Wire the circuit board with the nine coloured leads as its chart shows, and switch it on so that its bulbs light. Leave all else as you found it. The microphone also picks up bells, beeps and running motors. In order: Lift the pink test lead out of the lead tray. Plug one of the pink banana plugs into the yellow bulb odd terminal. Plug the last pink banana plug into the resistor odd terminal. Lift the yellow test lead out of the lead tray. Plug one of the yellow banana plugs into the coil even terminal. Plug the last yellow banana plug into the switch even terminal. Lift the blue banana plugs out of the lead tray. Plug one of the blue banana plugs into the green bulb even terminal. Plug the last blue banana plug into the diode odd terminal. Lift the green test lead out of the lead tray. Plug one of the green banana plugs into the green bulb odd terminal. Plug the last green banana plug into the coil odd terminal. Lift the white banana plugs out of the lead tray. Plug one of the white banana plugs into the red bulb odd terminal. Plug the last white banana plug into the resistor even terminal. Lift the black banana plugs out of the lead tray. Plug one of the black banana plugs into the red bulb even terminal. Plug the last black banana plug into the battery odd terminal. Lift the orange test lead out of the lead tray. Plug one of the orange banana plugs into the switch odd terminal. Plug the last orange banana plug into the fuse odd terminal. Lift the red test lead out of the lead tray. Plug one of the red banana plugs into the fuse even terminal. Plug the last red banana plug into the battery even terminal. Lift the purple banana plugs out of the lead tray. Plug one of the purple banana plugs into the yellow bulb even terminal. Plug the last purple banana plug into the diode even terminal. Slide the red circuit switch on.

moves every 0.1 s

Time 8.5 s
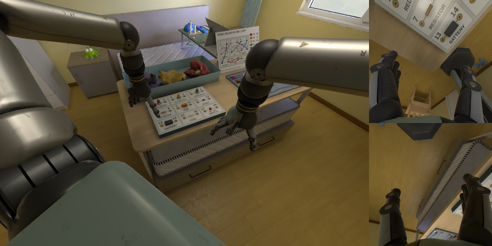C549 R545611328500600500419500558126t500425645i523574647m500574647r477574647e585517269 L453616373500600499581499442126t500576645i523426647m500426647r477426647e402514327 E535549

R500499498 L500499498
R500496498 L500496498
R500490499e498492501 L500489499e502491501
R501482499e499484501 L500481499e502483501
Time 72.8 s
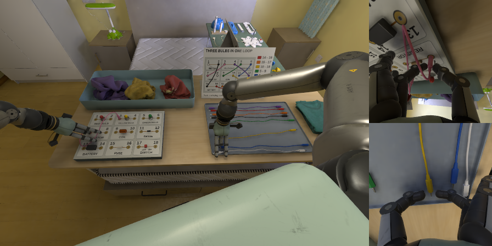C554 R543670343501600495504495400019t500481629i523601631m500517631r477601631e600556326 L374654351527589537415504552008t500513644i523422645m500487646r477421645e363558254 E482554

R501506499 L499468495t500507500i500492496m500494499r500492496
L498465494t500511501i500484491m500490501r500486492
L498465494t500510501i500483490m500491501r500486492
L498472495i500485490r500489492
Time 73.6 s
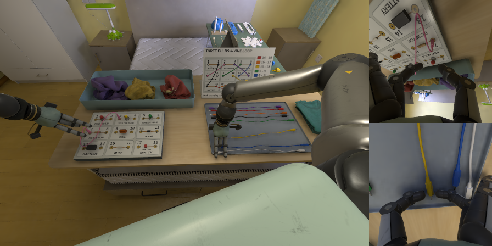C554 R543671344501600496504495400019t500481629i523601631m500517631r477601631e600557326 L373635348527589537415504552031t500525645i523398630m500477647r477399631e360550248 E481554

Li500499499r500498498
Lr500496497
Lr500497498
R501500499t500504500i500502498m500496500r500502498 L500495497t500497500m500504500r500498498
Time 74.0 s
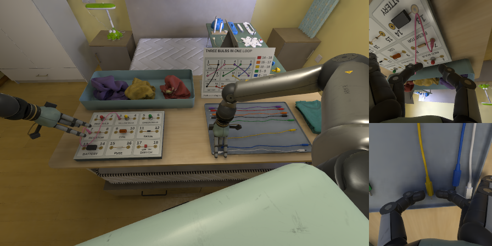C554 R543671344501600496504496400019t500481629i523601631m500517631r477601631e600557326 L372635348527589537415504552031t500525645i523398629m500477647r477399630e360550248 E481554

R502501499t500505500m500495500 L499489494500501500500t500498500m500504499e499492498
R502501498t500505500m500495500 L502481491500503500500t500491497i500504503m500515495r500501501
Rt500504500m500495500 L512475490500506500500t500499500i500499500m500502500r500498498
Rt500503500m500495500 L525475491501510500500t500496499i500499500m500505499r500498498
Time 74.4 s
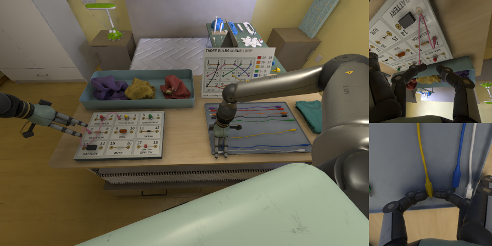C554 R543672343501600496504496400009t500485629i523600632m500512631r477600632e600557326 L374628345528589536417504556016t500520643i523400631m500486644r477400631e359546245 E481554

Rt500499499m500499499 L540480495501514500500t500490498i500503503m500512496r500501501
Rt500501498i500501499m500497497r500501499 L551488499501518500500t500502501i500499500m500497501r500498498
Rt500502498i500497502m500496497r500498502 L557496501502519500500t500503502m500493503r500496497
Ri500495504m500495498r500495504 L557505501503519499500t500505502i500497497
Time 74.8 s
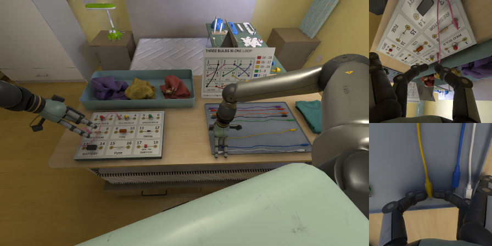C554 R543672343501600495504495400008t500485628i523598633m500511630r477599633e600557326 L394623344536588530433502574015t500519644i523399631m500486645r477400631e360544248 E481554

Rt500503499i500495504r500495504 L555512500503519499500e508503521
Ri500496503r500495504 L544513499502515499500m500498500r500499499e507503519
Ri500496503r500496503 L530510499502510499500e505503513
Rt500503499 L516505499501506499500
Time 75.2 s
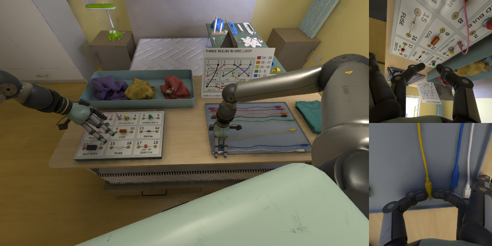C554 R543672343501600495504495400006t500486628i523595636m500509630r477595636e600557326 L413628344543587524451500587022t500521645i523398629m500481647r477397629e363545255 E481554

L506501499
hold
hold
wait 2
L500500500
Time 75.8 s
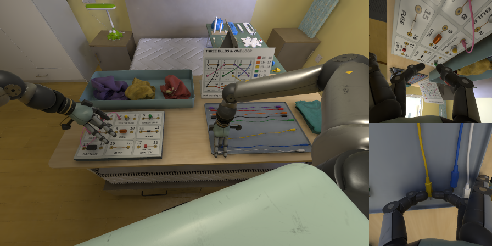C554 R543672343501600495504495400005t500486628i523594636m500509630r477594637e600557327 L414628344544587523453500588022t500521645i523398629m500481647r477397629e363546256 E481554

hold
hold
L500499499
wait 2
R500498501
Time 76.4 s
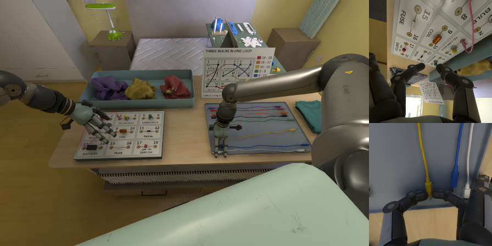C554 R543672343501600495504495400005t500486628i523594636m500509630r477594637e600557327 L414629344544587523453500588022t500521645i523398629m500481647r477397629e363546256 E481554

R500494501501501500500
R498485500501503502500
R495476500499508504500t500503499i500499501m500495498r500498501e509487495
R490464500497516507500
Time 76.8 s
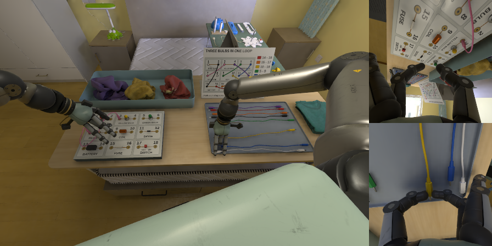C554 R542666344497600495498495400005t500487628i523590639m500509630r477591638e602554325 L414629344544587523453500588022t500521645i523398629m500481647r477397629e363545256 E481554

R484453501494524511500r500498501
R480447501491530513500r500496502
R479445502489532513500
R478444503487533513500r500496502
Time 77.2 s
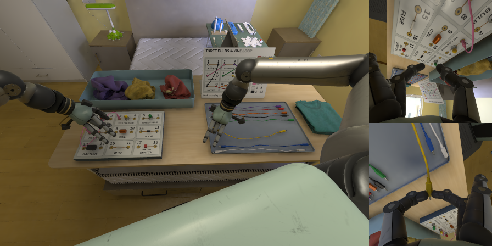C554 R533644345477597489460481411004t500487629i523591639m500509630r477587640e611549318 L414628344544587523453500588022t500521645i523398629m500481647r477397629e363545256 E481554

R477445502485531513500r500495502
R477444502483531513500e511490489
R478446502482530512500
R479448503480527512500
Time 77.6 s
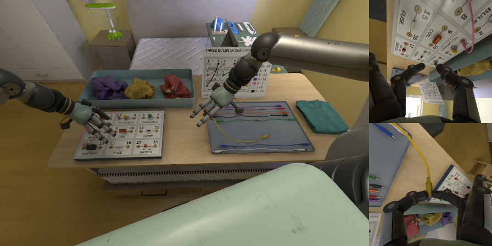C554 R524622346456588485433456439004t500487629i523591639m500509630r477582642e616545313 L414628344544587523453500588022t500521645i523398629m500481647r477397629e363545256 E481554

R481452504479526511500
R484457505477525511500
R485459507475525511500
R486460508473524511500
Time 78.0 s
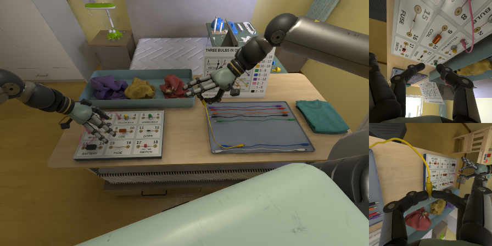C554 R515600349433571480428431493004t500487629i523591639m500509630r477582643e619545310 L414627344544587523453500588022t500521645i523398629m500481647r477397629e363545256 E481554

R486460508471522510500
R486461508470520510500
R485461508469519510500e501504500
R486461508468517510500e501504500
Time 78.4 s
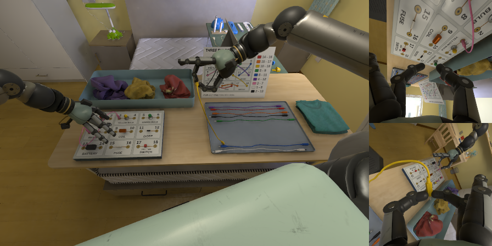C554 R509585353419553476442428538004t500487629i523591639m500509630r477582643e620547309 L414628344544587523453500588022t500521645i523398629m500481647r477397629e363545256 E481554

R486460509467515510500
R486462508466513509500
R485461508465511509500
R485461508464509509500
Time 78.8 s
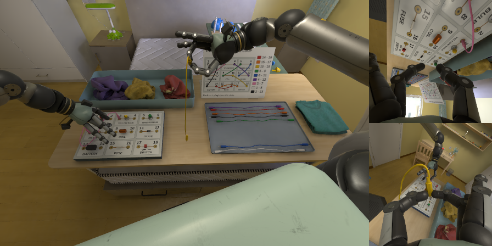C554 R502566357407526475465457583005t500487629i523591639m500509631r477582643e619551310 L414628344544587523453500588022t500521645i523398629m500481647r477397629e363545256 E481554

R484462507465507509500
R478466506469504508500
R470471505475503507500
R458479504485502504500e472518525
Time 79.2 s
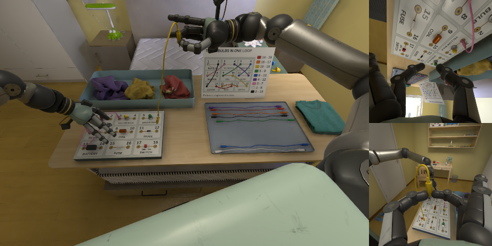C554 R492551361403503475475495597005t500487629i523591639m500509631r477582643e614557314 L414628344544587523453500588022t500521645i523398629m500481647r477397629e363545256 E481554

R448486502493501502500e464515530
R442491501e458513530
R441492501e452514530
R441492500e447516527
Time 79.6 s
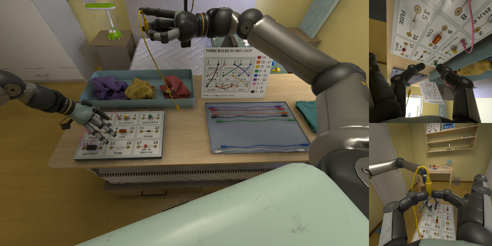C554 R469546362403500475475501597005t500487629i523591639m500509631r477582643e597563327 L414628344544587523453500588022t500521645i523398629m500481647r477397629e363545256 E481554

R442493500e445513524
R445493499e447506520
R449493499e450503515
R462495499
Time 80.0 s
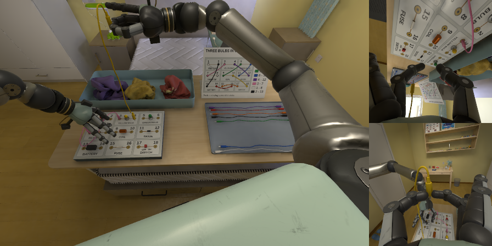C554 R444543363403500475475500597005t500487629i523591639m500509631r477582643e575567336 L414628344544587523453500588022t500521645i523398629m500481647r477397629e363545255 E481554

R477499499
R491501500
R500502499
R503503499
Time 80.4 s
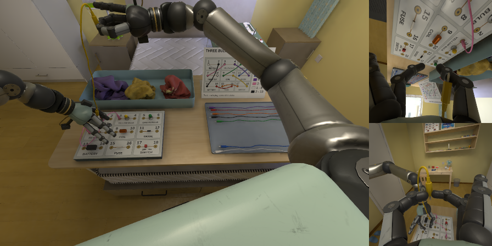C554 R438544363403500475475500597005t500487629i523591639m500509631r477582643e570567337 L414628344544587523453500588022t500521645i523398629m500481647r477397629e363545255 E481554

R502504499
R501504499
R501504499
R501504499
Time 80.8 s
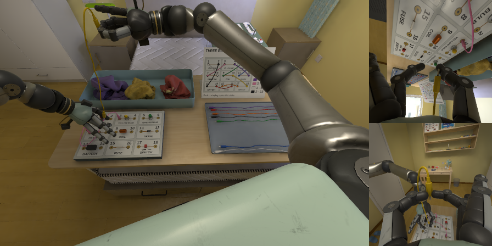C554 R438546363403500475475500597005t500487629i523591639m500509631r477582643e570568337 L414628344544587523453500588022t500521645i523398629m500481647r477397629e363545255 E481554

R501504499500500501500
R501504499
R501504499
R501504499
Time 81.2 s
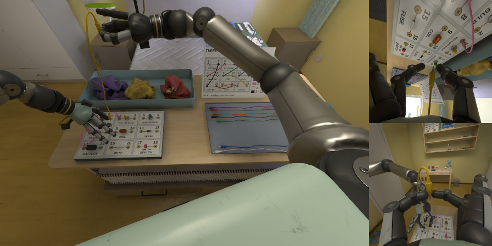C554 R438548363403500475475500597005t500487629i523591639m500509631r477582643e570569337 L414628344544587523453500588022t500521645i523398629m500481647r477397629e363545255 E481554

R501503498
R501502498
R501501499
hold
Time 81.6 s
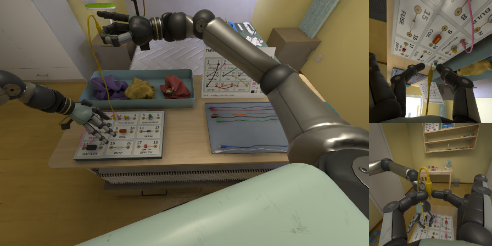C554 R438549363403500475475500597005t500487629i523591639m500509631r477582643e570570336 L414628344544587523453500588022t500521645i523398629m500481647r477397629e363545256 E481554

hold
hold
hold
hold
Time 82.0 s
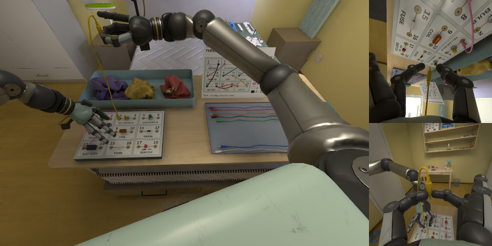C554 R438549363403500475475500597005t500487629i523591639m500509631r477582643e570570337 L414628344544587523453500588022t500521645i523398629m500481647r477397629e363545255 E481554

R502499498
hold
hold
hold
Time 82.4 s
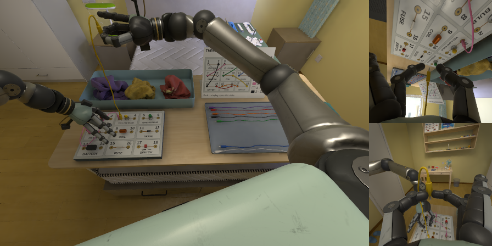C554 R438549363403500475475500597005t500487629i523591639m500509631r477582643e570570336 L414628344544587523453500588022t500521645i523398629m500481647r477397629e363545256 E481554

hold
hold
hold
hold
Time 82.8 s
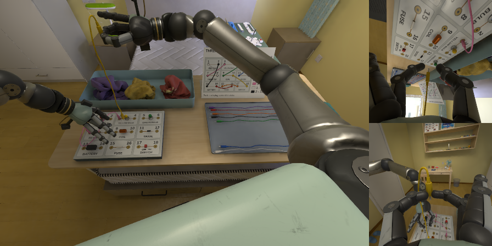C554 R438549363403500475475500597005t500487629i523591639m500509631r477582643e570570336 L414628344544587523453500588022t500521645i523398629m500481647r477397629e363545255 E481554

hold
hold
hold
hold
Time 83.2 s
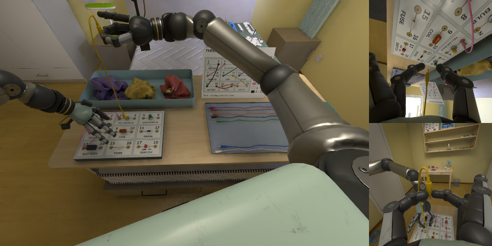C554 R438549363403500475475500597005t500487629i523591639m500509631r477582643e570570336 L414628344544587523453500588022t500521645i523398629m500481647r477397629e363545255 E481554

hold
hold
hold
hold
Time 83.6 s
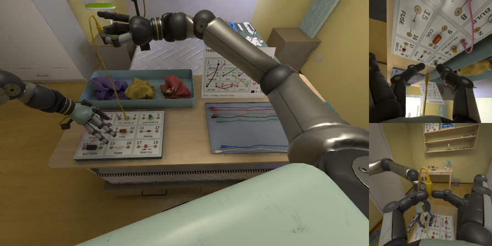C554 R438549363403500475475500597005t500487629i523591639m500509631r477582643e570570336 L414628344544587523453500588022t500521645i523398629m500481647r477397629e363545255 E481554

hold
hold
hold
hold
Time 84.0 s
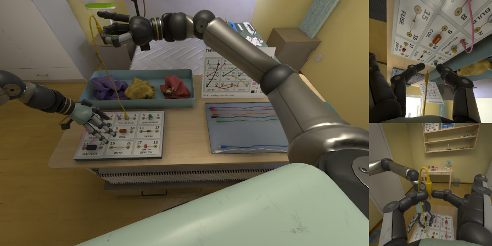C554 R438549363403500475475500597005t500487629i523591639m500509631r477582643e570570336 L414628344544587523453500588022t500521645i523398629m500481647r477397629e363545255 E481554

hold
hold
hold
hold
